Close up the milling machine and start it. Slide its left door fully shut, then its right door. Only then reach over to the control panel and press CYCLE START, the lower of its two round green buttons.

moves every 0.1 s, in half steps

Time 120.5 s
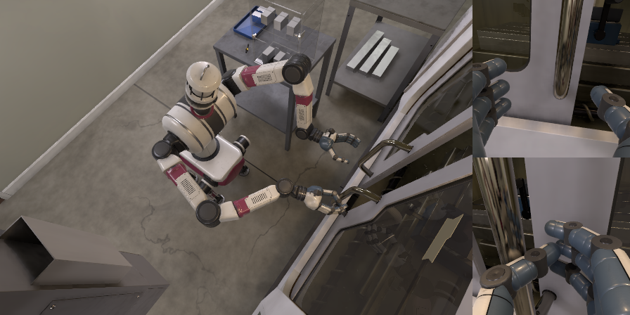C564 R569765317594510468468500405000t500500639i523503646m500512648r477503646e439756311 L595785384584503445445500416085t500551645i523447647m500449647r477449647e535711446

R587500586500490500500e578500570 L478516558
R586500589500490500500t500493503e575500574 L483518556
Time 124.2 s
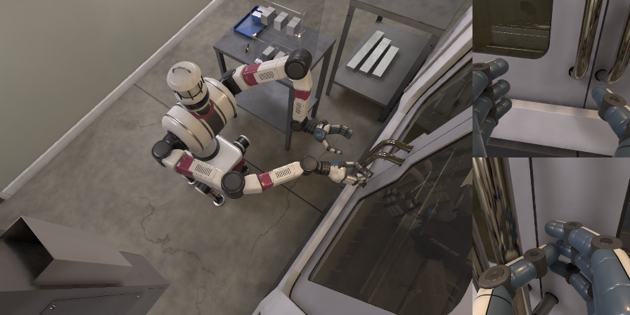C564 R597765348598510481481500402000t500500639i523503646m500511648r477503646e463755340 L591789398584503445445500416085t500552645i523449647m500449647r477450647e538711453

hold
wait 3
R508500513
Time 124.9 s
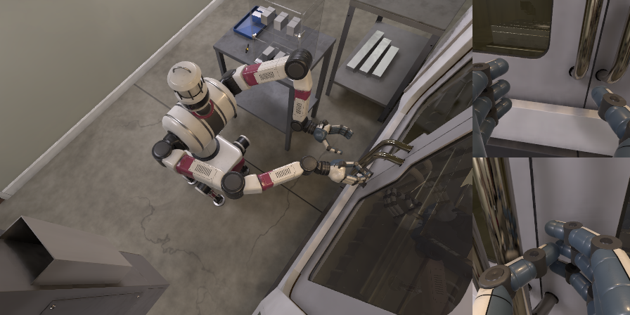C564 R597765348598510481481500402000t500499640i523503646m500511648r477503646e463755339 L591789398584503445445500416085t500552645i523449647m500449647r477450647e538712453

R458492501500510504500
R432476484501514506500
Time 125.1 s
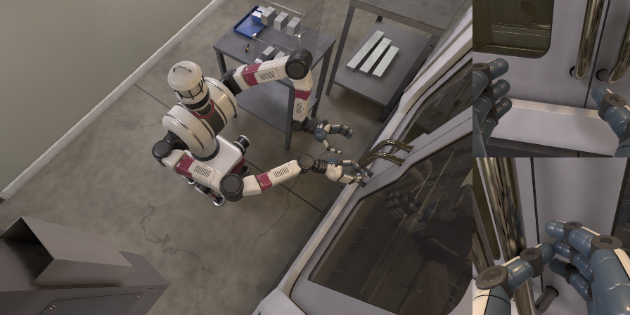C564 R594765349597511479479500402000t500495641i523503646m500510648r477503646e461754335 L591789398584503445445500416085t500552645i523449647m500449647r477450647e538712453

R408462471503518510500t500508496i500495498m500492497r500495498 L498500500
R395448465503520512500t500520488i500489495m500486493r500489495
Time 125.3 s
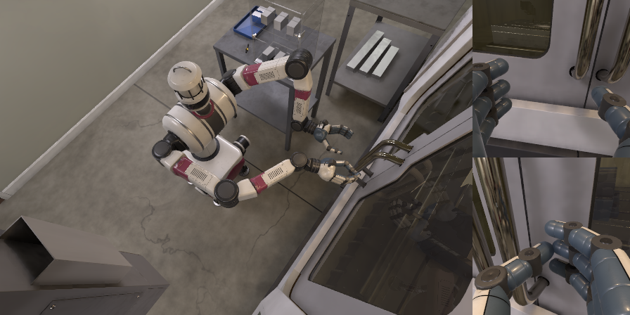C564 R586762347596513474474500403000t500493642i523503646m500509648r477503646e456750328 L591789398584503445445500416085t500552645i523449647m500449647r477450647e538712453

R392438461503520510500t500524483i500486493m500483491r500486493e443450435
R394432459503520510500t500516489i500492496m500486493r500492496e440452443
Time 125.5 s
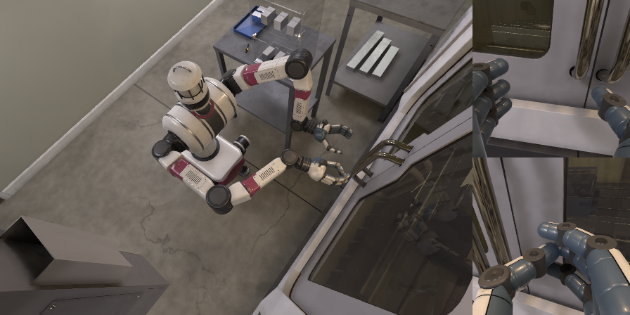C564 R572754342592518466466500406000t500501638i523494642m500510648r477494642e449745321 L591789398584503445445500416085t500552645i523449647m500449647r477450647e538712453

R394430457503518510500t500506495i500501500m500489495r500501500e439450449
R394424457501516508500t500499500i500507504m500491497r500507504
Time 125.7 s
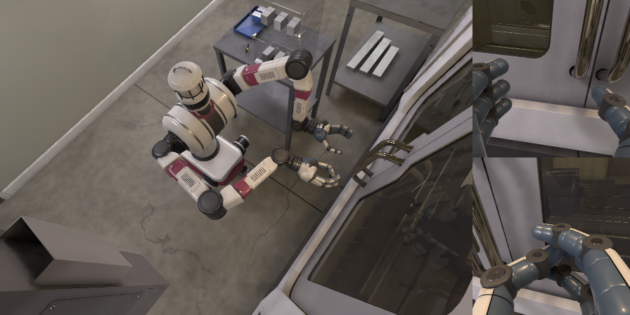C564 R563749338590520462461500408000t500503637i523491640m500510648r477491640e443740315 L591790398584503445445500416085t500552645i523449647m500449647r477450647e538712453

R394426457501516508500t500493503i500509505m500495499r500509505 L500500500
R394426457503514506500t500490505i500509505m500498500r500509505
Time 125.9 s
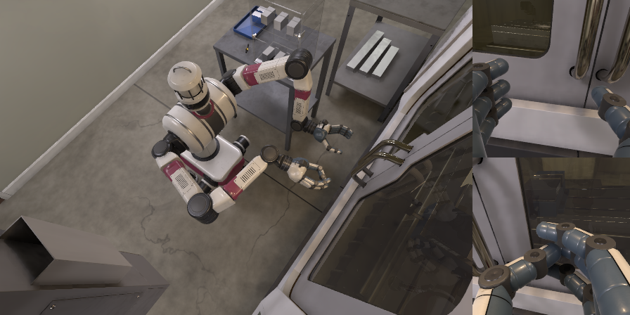C564 R549739333587523456455500411000t500500638i523497643m500510648r477497643e436734310 L591789398584503445445500416085t500552645i523449647m500449647r477450647e538712453

R394426459503514506500
R392426457502512504500r500504501e422462470
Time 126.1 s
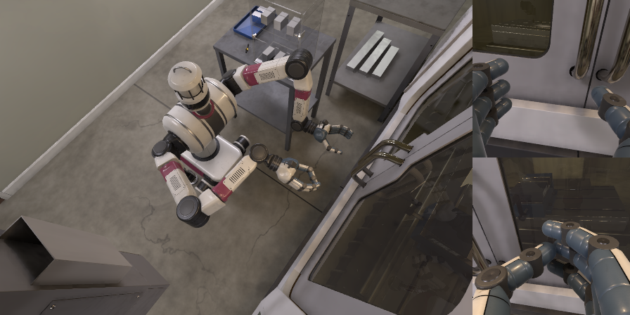C564 R538732328584525452451500413000t500494641i523502646m500509648r477502646e427729307 L591789398584503445445500416085t500552645i523449647m500449647r477450647e538712453

R392428459502512504500t500502499i500499499m500496498r500499499e420468472
R390430459502510502500t500515492i500492496m500489495r500492496
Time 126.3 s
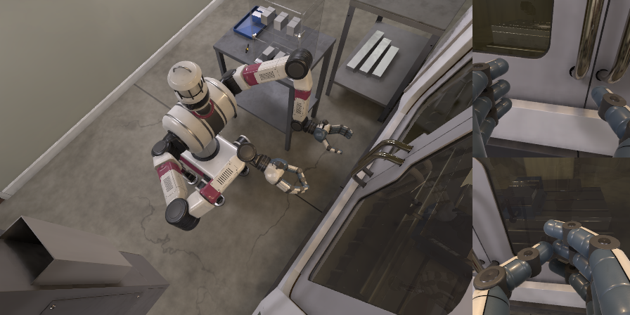C564 R529726325583526450448500414000t500493642i523503646m500509648r477503646e419726304 L591789398584503445445500416085t500552645i523449647m500449647r477450647e538712453

R388430462500510502500t500524484i500487493m500484492r500487493
R387432464500510500500t500521486m500485493
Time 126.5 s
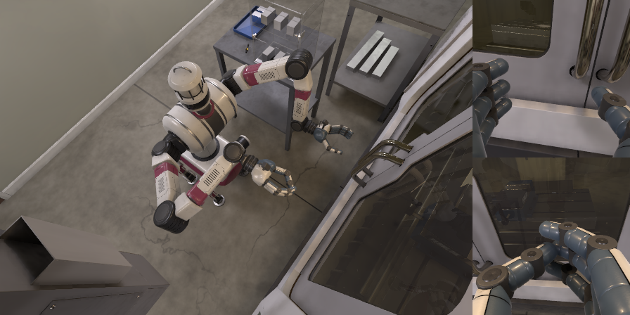C564 R514717320580526447445500417000t500499639i523496643m500509647r477496642e409723301 L591790398584503445445500416085t500552645i523449647m500449647r477450647e538712453

R385434464502510498500t500511492i500497498m500488494r500497498
R383440464502508498500t500502498i500505502m500490496r500505503e406496488
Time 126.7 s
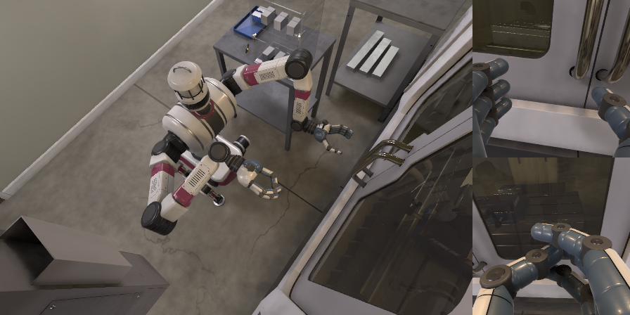C564 R502710316579526444442501419000t500503637i523491640m500510648r477491640e399721300 L591789398584503445445500416085t500552645i523449647m500449647r477450647e538712453

R381444465501508496500t500496502i500509505m500494498r500509505
R379448467501508494500t500491504i500510505m500497500r500510505
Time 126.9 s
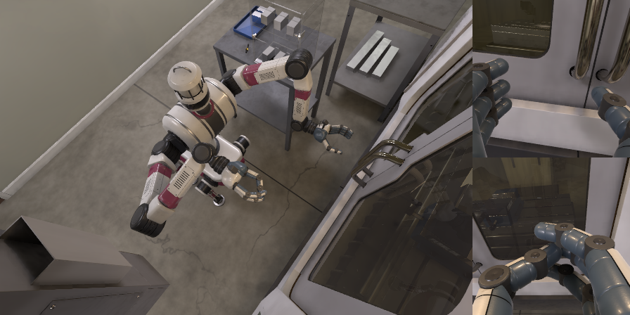C564 R490705313578525442440502420000t500500638i523496642m500510648r477496642e389721299 L591790398584503445445500416085t500552645i523449647m500449647r477450647e538712453

R375452469501510492500t500490504i500508504m500499500r500508504
R373458470503510492500m500499500
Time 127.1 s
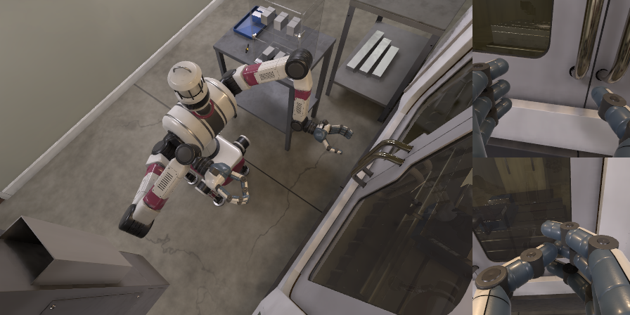C564 R480701310577523441438504421000t500497639i523500645m500510648r477500645e378722299 L591789398584503445445500416085t500552645i523449647m500449647r477450647e538712453

R371462470503510490500t500500499i500499500m500496499r500499500
R371468470504512487500t500514493i500492496m500489495r500492496
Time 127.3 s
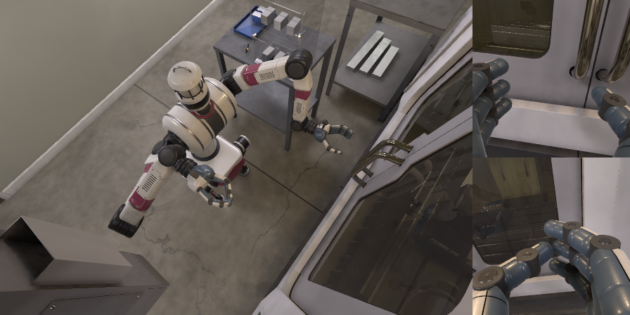C564 R463695306575520438435508424000t500493641i523503646m500509648r477503646e366725300 L591790398584503445445500416085t500552645i523449647m500449647r477450647e538712453

R370474472504512485500t500525485i500487492m500483491r500486492
R369480470504514483500t500492504i500504502m500500501r500503502
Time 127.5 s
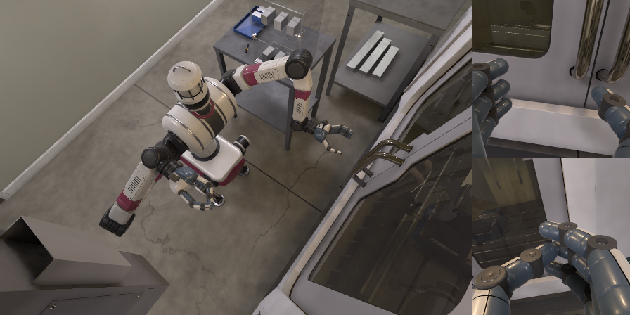C564 R449693304574517435433513427000t500499638i523496642m500508647r477496642e355729303 L591789398584503445445500416085t500552645i523449647m500449647r477450647e538712453

R369484468506514481500t500489505
R371488468508516481500m500498500
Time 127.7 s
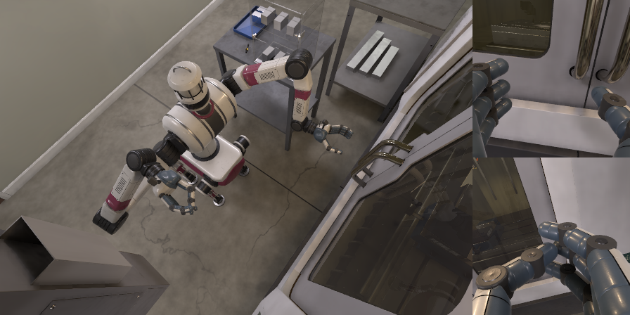C564 R435691300571513431430519431000t500494641i523500645m500509648r477500645e344736307 L591789398584503445445500416085t500552645i523449647m500449647r477450647e538712453

R371490468508518481500t500493503
R373492466507520479500
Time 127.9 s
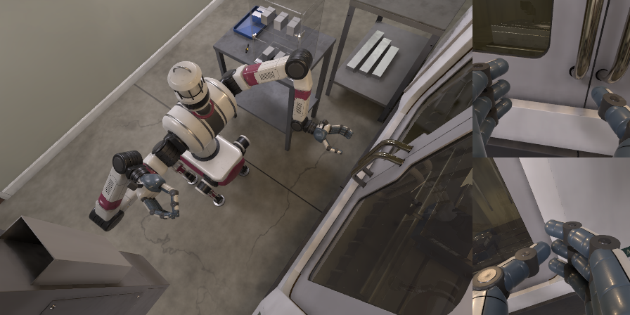C564 R421690297568510427428526436000t500489643i523503647m500508648r477503647e336742311 L591789398584503445445500416085t500552645i523449647m500449647r477450647e538712453

R372492464507520479500m500499499r500501500
R374494459507522479500t500500501m500498499
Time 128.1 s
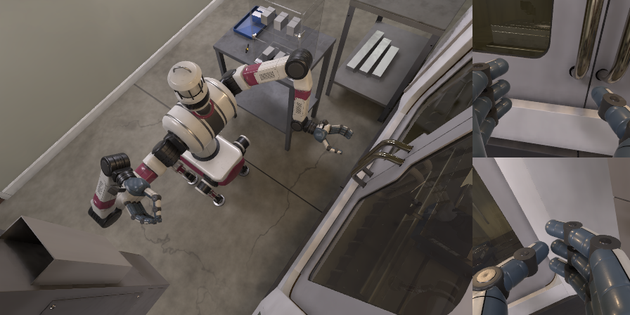C564 R411689294564507424426531440001t500488643i523504647m500507648r477503647e330749316 L591789398584503445445500416085t500552645i523449647m500449647r477450647e538712453

R376494457507522477500e454554548
R377494453507524477500t500507496i500495497m500494497r500495497e458546548
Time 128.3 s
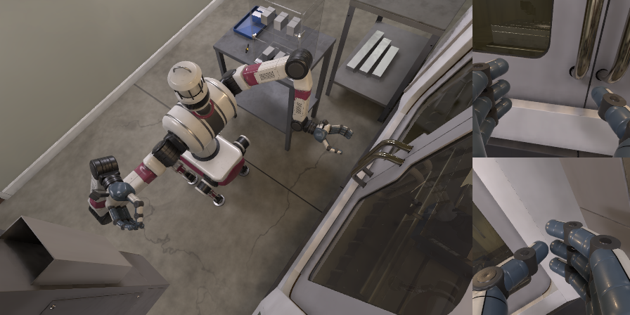C564 R394688288557504418425541449000t500488644i523504647m500506647r477504647e325755321 L591789398584503445445500416085t500552645i523449647m500449647r477450647e538712453

R381492450507524477500t500518490i500488494m500487494r500489494e464534547
R399492450505522479500t500526483i500484491m500483491r500484491e474526535
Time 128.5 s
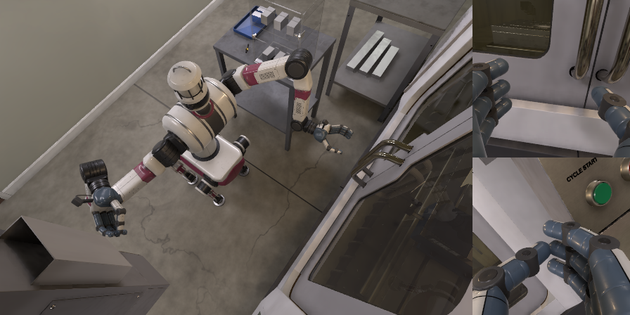C564 R381687283551501414424549456000t500492642i523499644m500504646r477499644e321759326 L591789398584503445445500416085t500552645i523449647m500449647r477450647e538712453

R422492453504520483500t500518490i500491496m500487494r500491496
R451494464504514487500t500509494i500500501m500489495r500500501
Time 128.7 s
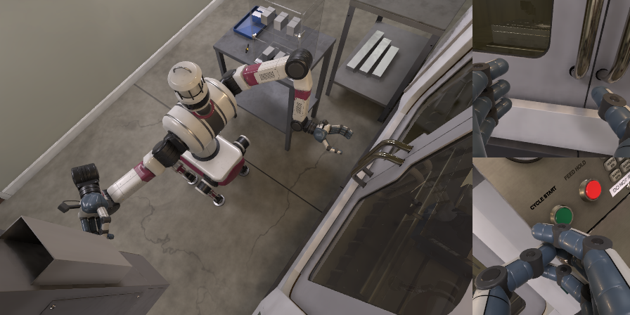C564 R372686278544500410425554463000t500497640i523490639m500507647r477490639e319761328 L591790398584503445445500416085t500552645i523449647m500449647r477450647e538712453

R477496475503510492500t500501499i500507504m500491497r500507504
R492498487t500495502i500509505m500495499r500509505
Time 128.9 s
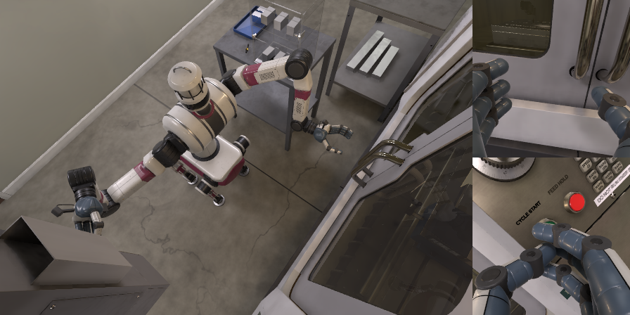C564 R369686275541500409426557466000t500495640i523493642m500507647r477493642e319761328 L591789398584503445445500416085t500552645i523449647m500449647r477450647e538712453

Rt500491503i500509504m500498500r500509504
Rt500493502
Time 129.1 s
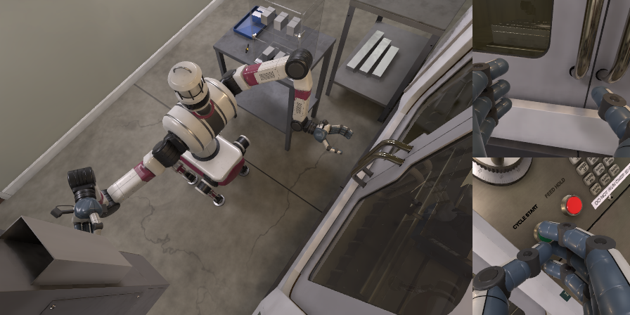C564 R369686275541499409425558467000t500491642i523499645m500506647r477499645e319761328 L591790398584503445445500416085t500552645i523449647m500449647r477450647e538712453

R500500500t500496501
Rt500509496i500496498m500493497r500496498
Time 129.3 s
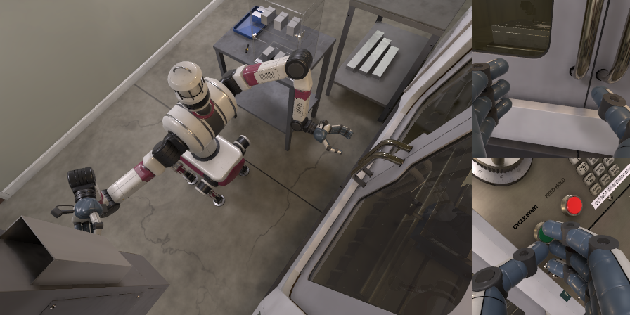C564 R369686275541499409425558467000t500488643i523501645m500505647r477501645e319761328 L591789398584503445445500416085t500552645i523449647m500449647r477450647e538712453

Rt500521489i500490495m500487494r500489495
R502500500t500526485i500487493m500484492r500486493
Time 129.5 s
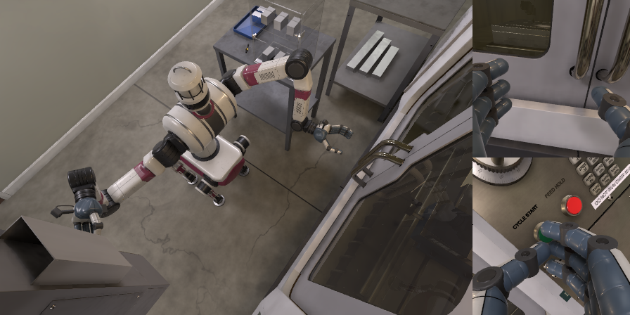C564 R369686275541499409425558467000t500492641i523497644m500504647r477497644e319761328 L591789398584503445445500416085t500552645i523449647m500449647r477450647e538712453

R504500500t500517490i500493496m500488493r500493496
Rt500508496i500501501m500489495r500501501
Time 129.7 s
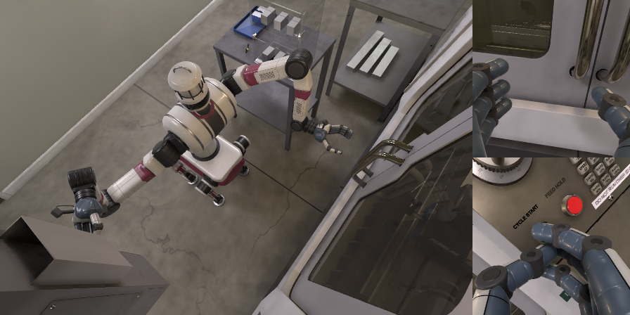C564 R369686275540499409425558467000t500497639i523490640m500507647r477490640e319761328 L591789398584503445445500416085t500552645i523449647m500449647r477450647e538712453

Rt500500499i500507504m500492497r500507504
Rt500493502i500509505m500495498r500510505
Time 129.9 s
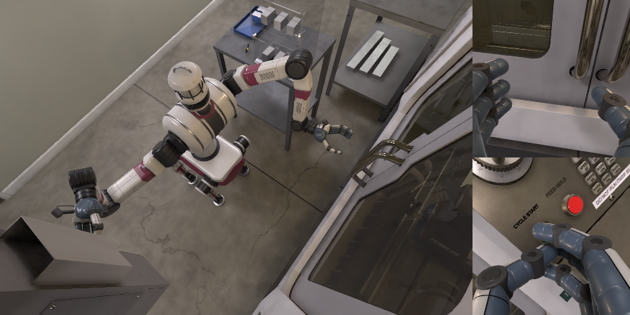C564 R369686274540499409425557467000t500496640i523493642m500507647r477493642e319761328 L591789398584503445445500416085t500552645i523449647m500449647r477450647e538712453

Rt500490503i500509504m500498499r500510504
Rt500496502i500506503m500500501r500507503
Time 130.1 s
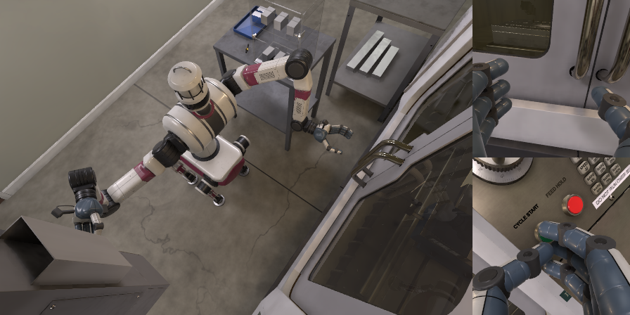C564 R369686274540499409425557467000t500492641i523499645m500506647r477499644e319761328 L591789398584503445445500416085t500552645i523449647m500449647r477450647e538712453

Rt500508502i500502503m500507505r500501502
Rt500530498i500505507m500502506r500506508
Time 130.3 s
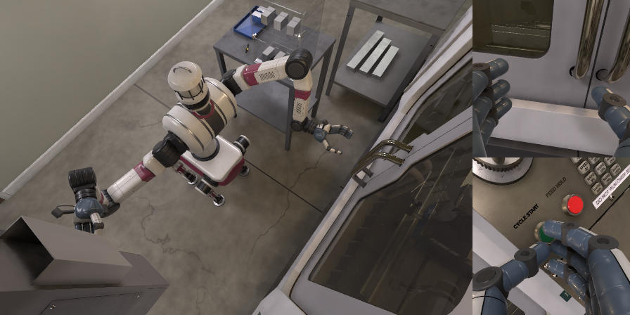C564 R369686274541499409425557467000t500490642i523501646m500507648r477502646e319761328 L591789398584503445445500416085t500552645i523449647m500449647r477450647e538712453

Rt500544489i500513510m500504507r500512510
Rt500540486i500504506m500500504r500512508
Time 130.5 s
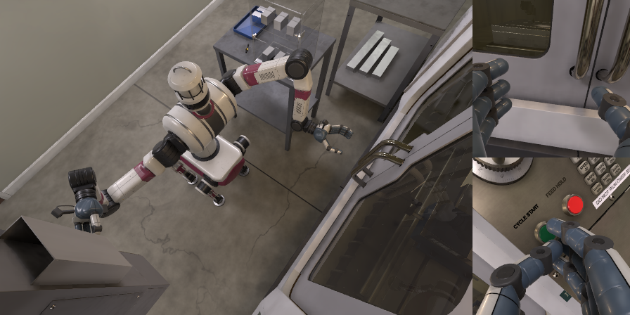C564 R369686274541499409425557467000t500508644i523508653m500518655r477508653e319761328 L591789398584503445445500416085t500552645i523449647m500449647r477450647e538712453

Ri500498501m500496501r500502502
Rt500520487i500498500m500491500r500496500
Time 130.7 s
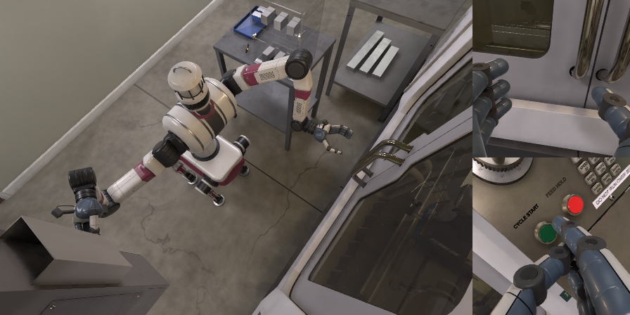C564 R369686274541499409425557466000t500519643i523509655m500529658r477514656e319761328 L591789398584503445445500416085t500552645i523449647m500449647r477450647e538712453

Rt500511491i500499500m500491500r500494499
Rt500502496i500495493m500480492r500487490
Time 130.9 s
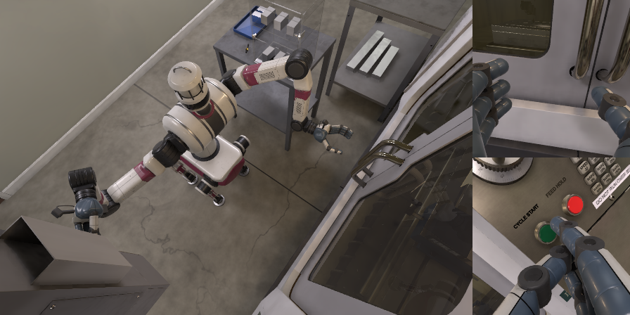C564 R369686274541499409425557467000t500521642i523508655m500533658r477511656e319761328 L591789398584503445445500416085t500552645i523449647m500449647r477450647e538712453

Rt500492499i500496476m500477476r500495476
Rt500481501i500499460m500483458r500504460
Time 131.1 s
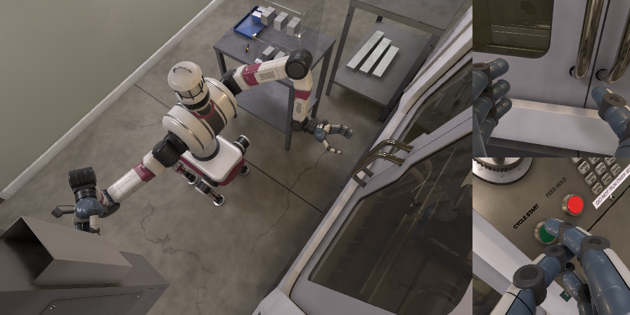C564 R369686274540499409425557467000t500518643i523503651m500527656r477501650e319761328 L591789398584503445445500416085t500552645i523449647m500449647r477450647e538712453

Rt500482500i500509463m500489457r500511466
Rt500484502i500511478m500489466
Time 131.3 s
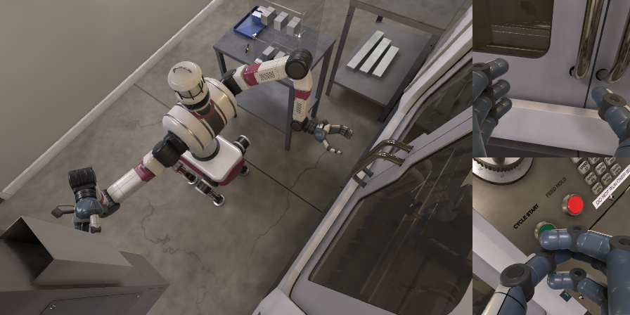C564 R369686274541499409425557466000t500513639i523500623m500525638r477502624e319761328 L591789398584503445445500416085t500552645i523449647m500449647r477450647e538712453

Rt500491500r500506494
Rt500494501i500505497m500500495r500504497
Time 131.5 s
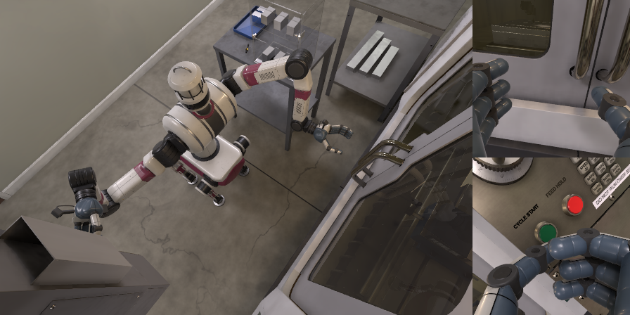C564 R369686274541499409425557467000t500502643i523508610m500514613r477508612e319761328 L591789398584503445445500416085t500552645i523449647m500449647r477450647e538712453

Rt500496502m500499498r500502496
R500500498t500497503i500501499r500501497
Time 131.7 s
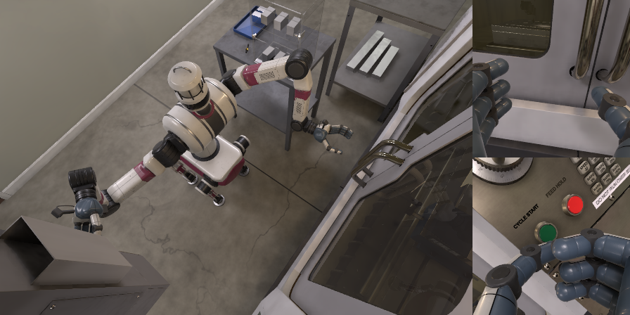C564 R369686274541499409425557467000t500499642i523511608m500514610r477511610e319761328 L591789398584503445445500416085t500552645i523449647m500449647r477450647e538712453

R501500494t500500502m500498499
R501498490
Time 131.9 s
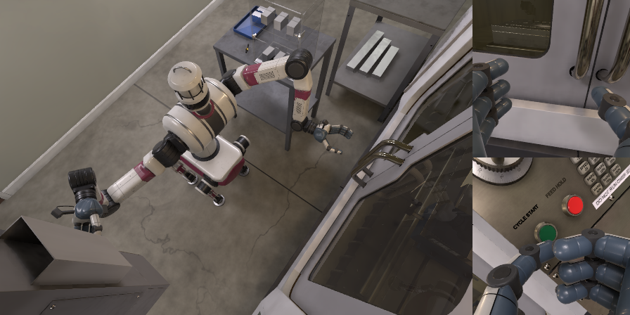C564 R369686274541499409425558466000t500498644i523511608m500514610r477511608e319761328 L591789398584503445445500416085t500552645i523449647m500449647r477450647e538712453

R500498488
R502498488t500501500m500499499
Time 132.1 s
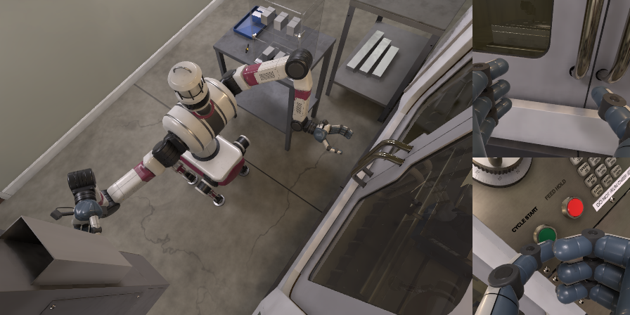C564 R369686273541499409425558466000t500498644i523511608m500513609r477511608e319761328 L591789398584503445445500416085t500552645i523449647m500449647r477450647e538712453

R503498490
R503498490t500501501
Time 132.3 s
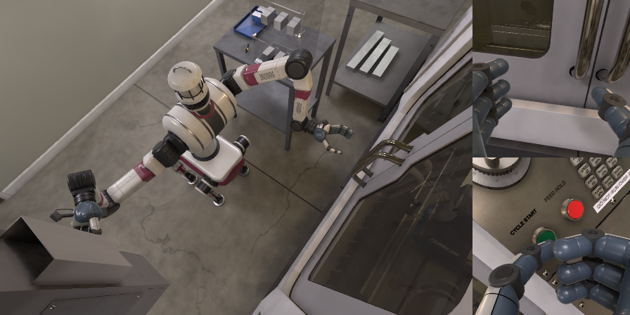C564 R370685271541499409425558467000t500499644i523511608m500512609r477511608e319760327 L591789398584503445445500416085t500552645i523449647m500449647r477450647e538712453

R503498490t500501501m500499500
R505500489
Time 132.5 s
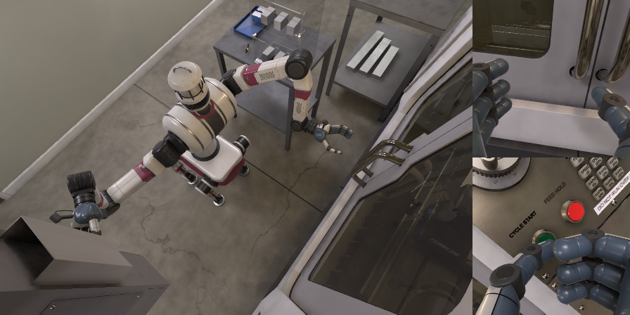C564 R370685270541499409425557466000t500499645i523511608m500512609r477511608e319760327 L591789398584503445445500416085t500552645i523449647m500449647r477450647e538712453

R505500489t500501500m500499500
R505500489
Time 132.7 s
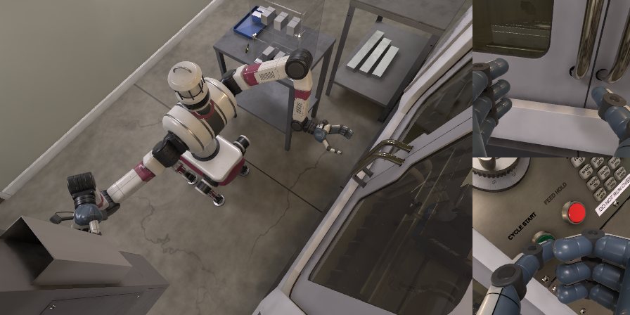C564 R371685269541499409425557466000t500499645i523511608m500511609r477511608e320760327 L591789398584503445445500416085t500552645i523449647m500449647r477450647e538712453

R507500491
R509500493
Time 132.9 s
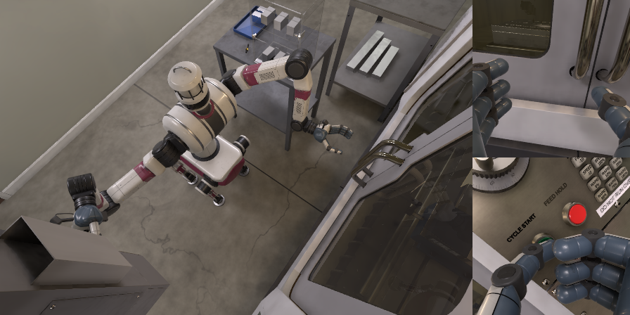C564 R371685268541499409425558467000t500500645i523511608m500511609r477511608e320760327 L591789398584503445445500416085t500552645i523449647m500449647r477450647e538712453

R511500493
R511500491
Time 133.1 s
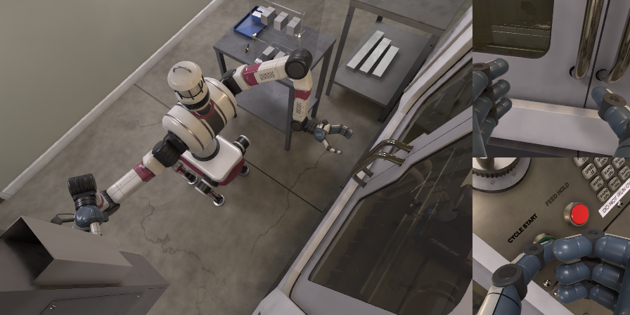C564 R372685268540499409425558467000t500501644i523511608m500511609r477511608e320759326 L591789398584503445445500416085t500552645i523449647m500449647r477450647e538712453

R511502489
R513502488t500497502
